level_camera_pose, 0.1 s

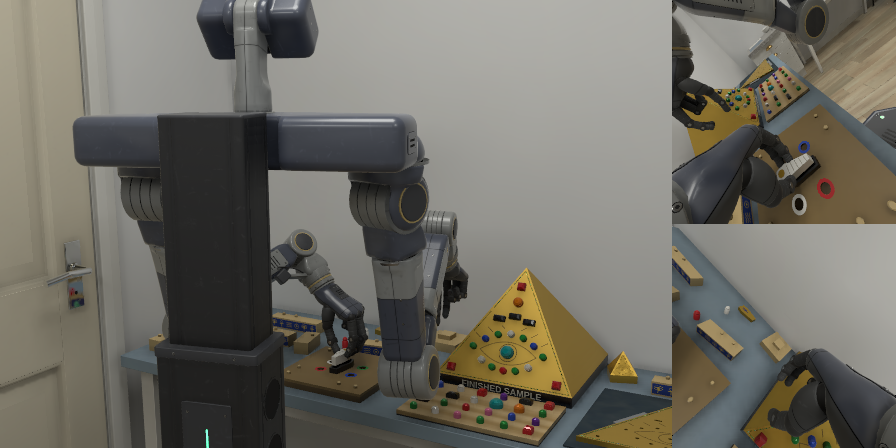R 207 492 1618, 0 100 0, 30 0 95, 40, tips 15 19 125, 23 74 125, 7 74 125, -10 40 66, -21 39 60. L 6 567 1625, 2 100 -2, -85 3 53, 17, tips 15 -32 123, 23 -63 125, 6 -64 125, -10 -43 56, -22 -42 51. Base. Camera 1423, 0 18 98, 100 2 0
R552623655500600500530500595040t500500500i500500500m500500500r500500500l500500500 L501642656502600498415503553017t500500500i500500500m500500500r500500500l500500500 B500500500

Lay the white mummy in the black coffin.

Rl499500499 L501642656502600498415503553002t501486496i499506498m499507497r500501500l501501500
